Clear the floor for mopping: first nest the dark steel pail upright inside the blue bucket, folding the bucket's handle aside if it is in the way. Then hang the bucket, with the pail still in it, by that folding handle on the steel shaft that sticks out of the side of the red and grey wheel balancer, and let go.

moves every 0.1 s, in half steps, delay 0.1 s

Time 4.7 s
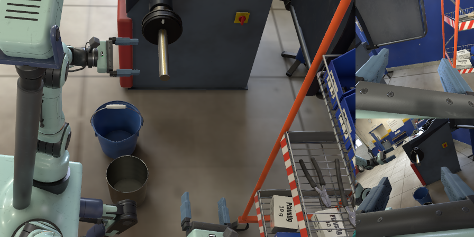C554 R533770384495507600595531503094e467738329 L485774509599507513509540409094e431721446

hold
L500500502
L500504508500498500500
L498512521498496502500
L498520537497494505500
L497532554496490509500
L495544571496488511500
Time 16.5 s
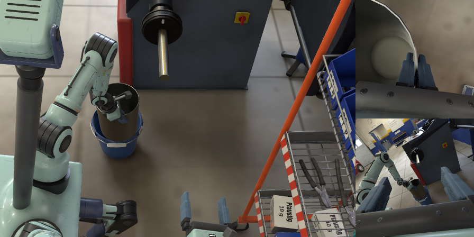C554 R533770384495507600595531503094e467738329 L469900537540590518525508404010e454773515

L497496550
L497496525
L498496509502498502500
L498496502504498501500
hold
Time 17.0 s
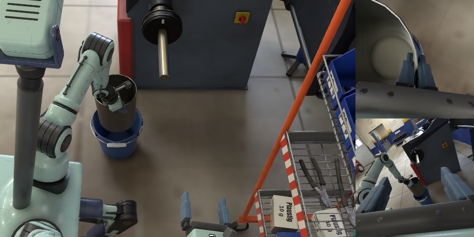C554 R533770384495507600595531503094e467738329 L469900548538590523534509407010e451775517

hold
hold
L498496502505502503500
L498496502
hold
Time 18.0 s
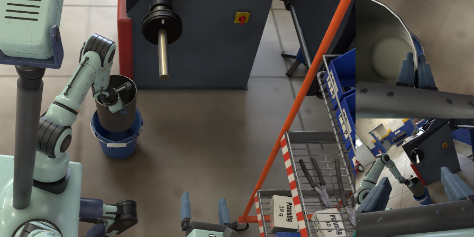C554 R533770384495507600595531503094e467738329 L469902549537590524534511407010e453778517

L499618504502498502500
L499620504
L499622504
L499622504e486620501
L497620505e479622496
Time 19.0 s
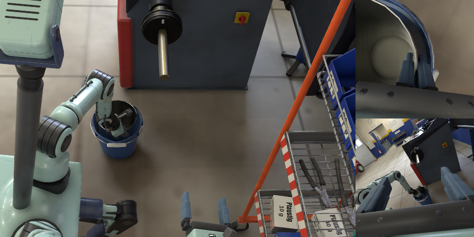C554 R533770384495507600595531503094e467738329 L469951550537590523535510407010e449825518

L499540504e493548485
L499532504502500502500e495542487
L499522504e496530491
L498510502e501516494
Le503506497
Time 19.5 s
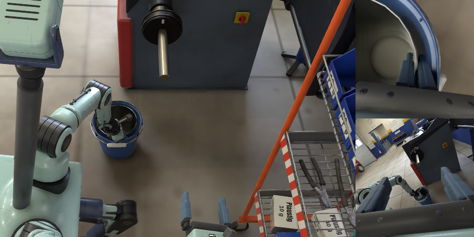C554 R533770384495507600595531503094e467738329 L469960550537590523535509407010e446835516

hold
hold
hold
L500502502500500500510
L500500502500500500507
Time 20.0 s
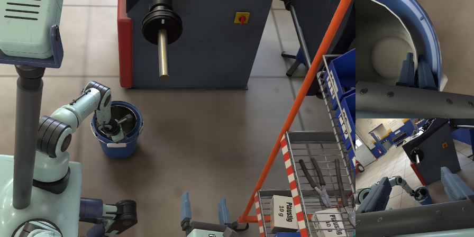C554 R533770384495507600595531503094e467738329 L469960550537590523535509407011e446835515

hold
L500496500
L498478502498500500500
L499456506
L497426507
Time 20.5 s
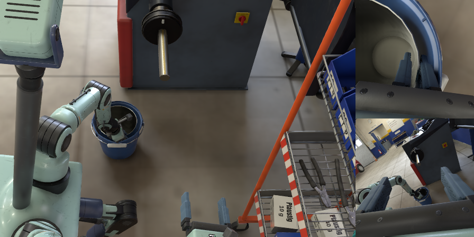C554 R533770384495507600595531503094e467738329 L469959550537590523535509407017e446834516

L492402500500500498500
L476390483498498490500
L457394460498498482500
L441426443506504480500
L436456440517512484500
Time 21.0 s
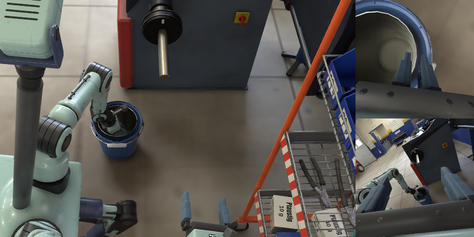C554 R533770384495507600595531503094e467738329 L465939547542588522536506407017e447816521

L442488451529522494500
L453506463535526501500
L463520473538528506500
L468524476539528508500
L471526480539526508500
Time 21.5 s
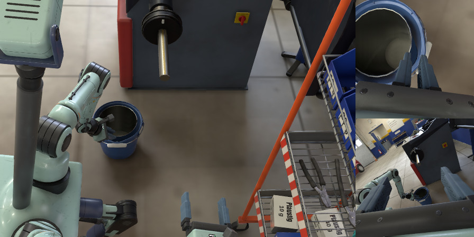C554 R533770384495507600595531503094e467738329 L455937539548582531524522405017e446817522

L473522481535524509500
L480518484528520508500
L485514489522516506500
hold
L495504497506504501500
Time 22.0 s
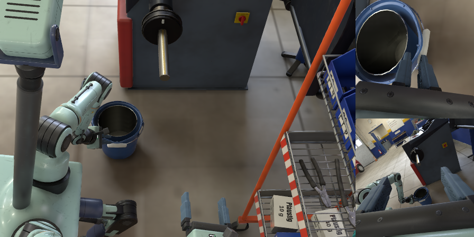C554 R533770384495507600595531503094e467738329 L450941535550576541507544410017e447827519

hold
hold
hold
L509514504500500500540
L519528510500502500540
L529540518500502500540
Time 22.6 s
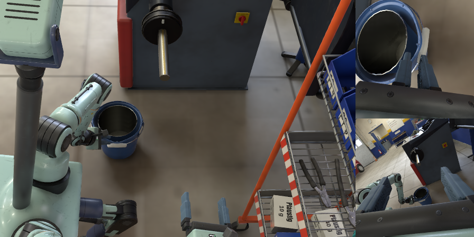C554 R533770384495507600595531503094e467738329 L450942535550575543505547412019e446828518

L531544522500502500530
L534548525
L537552529
L537556531
L535550531
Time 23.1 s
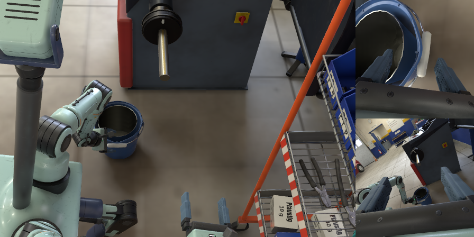C554 R533770384495507600595531503094e467738329 L456951540551575542504547412080e447835515

L526522527
L515488523496500499500
L506452517489500498500
L501428512479500496500
L499416513472502494500
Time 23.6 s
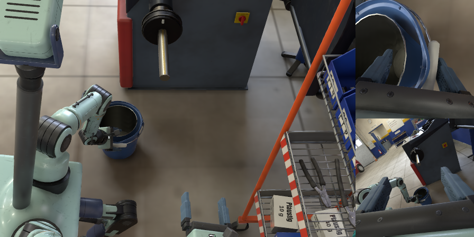C554 R533770384495507600595531503094e467738329 L461955545551576540504545411080e447837514

L499412523470502492500
L496418538470502492500
L493424555470502492500
L490430568470502492500e480448519
L489434572470502492500e477464515
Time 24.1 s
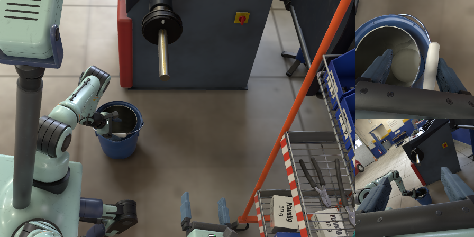C554 R533770384495507600595531503094e467738329 L461940548555580525505527404080e445820521

L487442572472500494500
L487450572474500493500
L486460567479500496500
L490472557483500496500
L493484534
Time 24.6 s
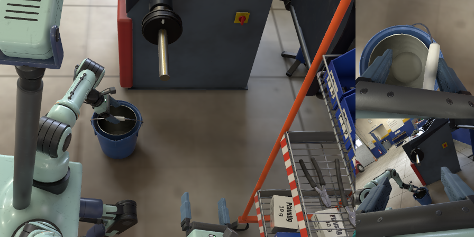C554 R533770384495507600595531503094e467738329 L458926563559580507505505400080e440815524

hold
L499496506
hold
hold
L500500500
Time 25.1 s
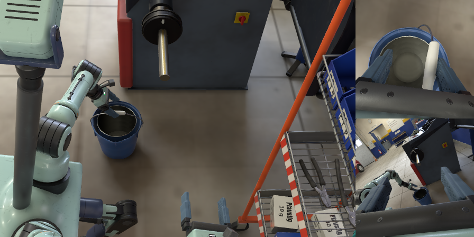C554 R533770384495507600595531503094e467738329 L458924567560580503505500400080e438817524

L500500500500500500460
L500498500500500500460
L500498500500500500460
L500496500500500500460
hold
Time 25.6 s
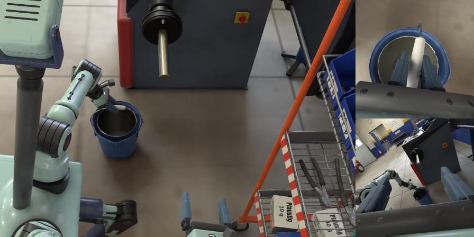C554 R533770384495507600595531503094e467738329 L458924568560580503505500400021e438817524

L500496500
L502494500
hold
L502480500500500500500
L504458499500504500500
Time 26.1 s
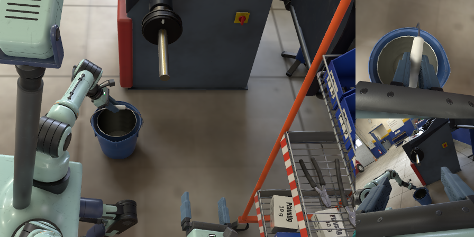C554 R533770384495507600595531503094e467738329 L458924567560580503505500400020e438816524

L511430494500506500500
L525410482502506498500
L544396466
L561398450
L573402439
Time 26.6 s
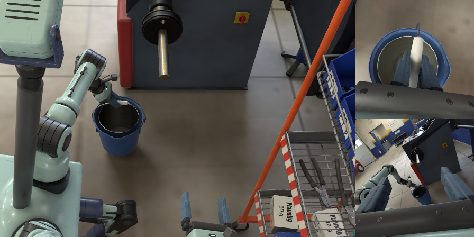C554 R533770384495507600595531503094e467738329 L462910564560580502503501400020e443803524

L579408432e558394465
L579408432498500498500e552394458
L577404432e543396454
L570400436500498498500e526392451
L562394437
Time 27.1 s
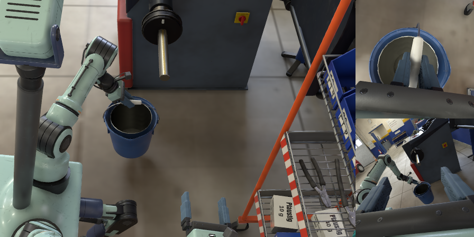C554 R533770384495507600595531503094e467738329 L478891551559580502503500400020e454780517

L555386441
L547380445500498498500
L536374451
L527370455
L520368461
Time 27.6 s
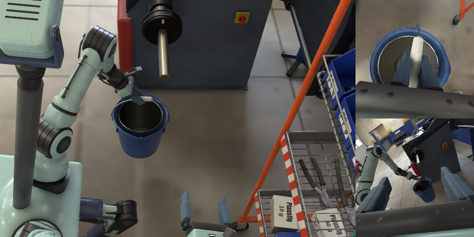C554 R533770384495507600595531503094e467738329 L488869539559581503505500400020e455757505

L513366464501498496500
L511364465
L510364463
L513366458
L520372449
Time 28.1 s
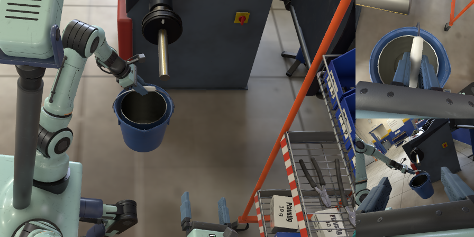C554 R533770384495507600595531503094e467738329 L491843531559581503506500400020e444736489

L533386444
L551406442501502496500
L560428454501506496500
L557446469499508496500
L542462487
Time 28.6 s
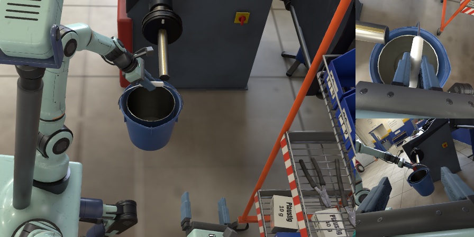C554 R533770384495507600595531503094e467738329 L499823521559581503504500400020e432726474

L523476495
L510488498502502498500
hold
hold
hold
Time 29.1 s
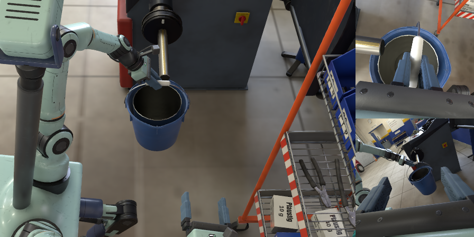C554 R533770384495507600595531503094e467738329 L503820519560580501502500400020e431726474

hold
L502494528
L506494556500498500500
L510496584
L511496596502496502500
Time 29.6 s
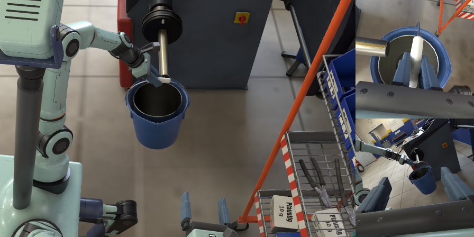C554 R533770384495507600595531503094e467738329 L503820523560580501502500400020e433726475

L511496600504496499500
L511494600504496499500
L511496600502496502500
L511496600502496502500
L511498596502496502500
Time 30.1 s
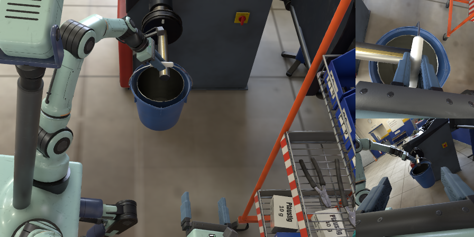C554 R533770384495507600595531503094e467738329 L506821544559581503504501400020e442733485

L509502590
L506512572
L504522554502498500500
L499528535
L498526521
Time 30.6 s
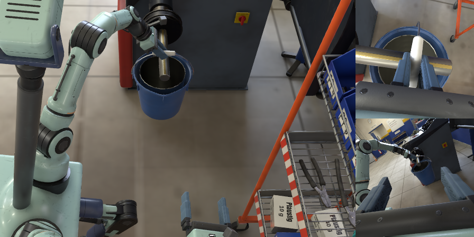C554 R533770384495507600595531503094e467738329 L508823559559581504505501400020e449742494

L498516511
hold
hold
hold
hold
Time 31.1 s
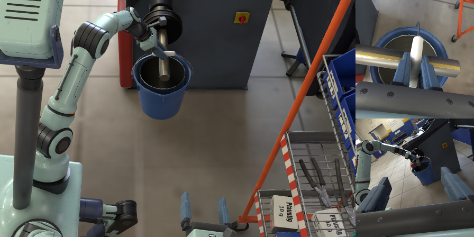C554 R533770384495507600595531503094e467738329 L508826562559581504506501400020e451745497

L498502502502500502530
L500504502500500502500
hold
L500500498
L494486499
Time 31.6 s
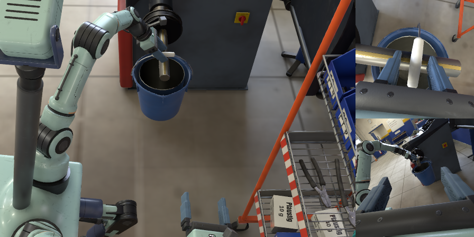C554 R533770384495507600595531503094e467738329 L508826562558581505506502400050e451745497

L487468499500500502500
L480446500
L477428499500500502500
L475412499498500502500
L475400499499500504500
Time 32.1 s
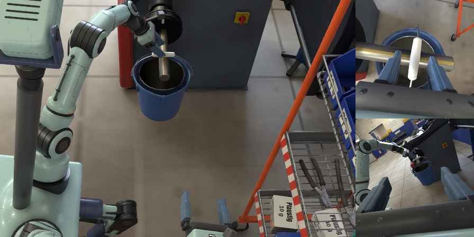C554 R533770384495507600595531503094e467738329 L505819562557582505506502400050e449742494

L475396499
L477400497499500504500
L481416498
L485436499498500502500
L492464500
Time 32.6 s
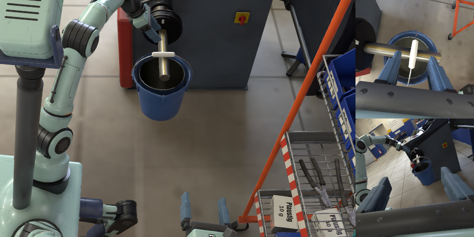C554 R533770384495507600595531503094e467738329 L500798562555583504506501400050e444737490

L496482499498500500500
hold
hold
hold
hold
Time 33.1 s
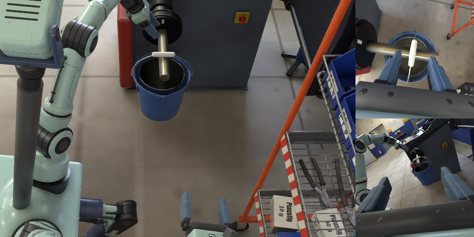C554 R533770384495507600595531503094e467738329 L499795562555583503506500400050e444736489

hold
hold
hold
hold
hold
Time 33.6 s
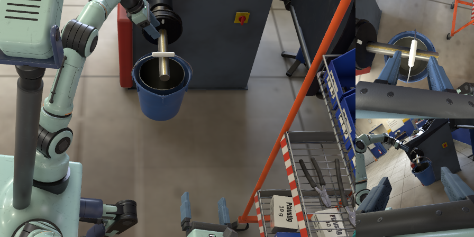C554 R533770384495507600595531503094e467738329 L499795562555583503506500400050e444736489

hold
hold
hold
hold
hold
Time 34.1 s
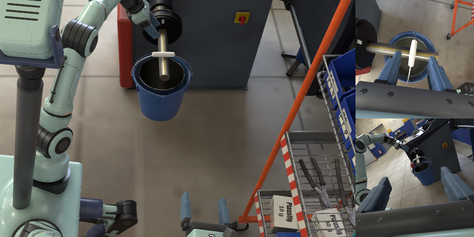C554 R533770384495507600595531503094e467738329 L499795562555583503506500400050e444736489

hold
hold
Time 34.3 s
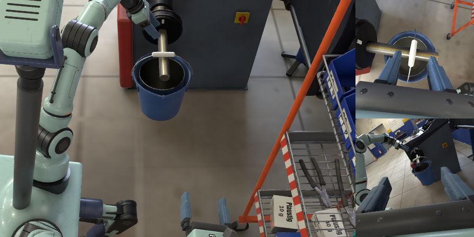C554 R533770384495507600595531503094e467738329 L499795562555583503506500400050e444736489

hold
hold
hold
hold
hold
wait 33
done
